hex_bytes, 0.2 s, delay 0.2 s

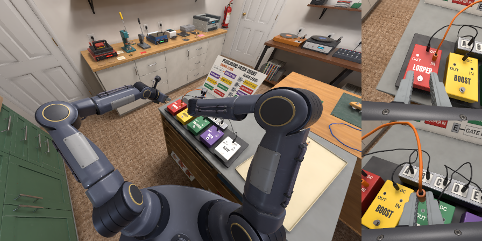R 123 521 529, 26 70 67, 93 0 -37, 13. L -88 509 615, 45 69 57, 78 0 -62, 25. Base. Camera 687, 0 77 64, 100 0 0

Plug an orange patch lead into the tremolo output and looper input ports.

780809879800800800FFF7FB7F07F7800800800C66800800800
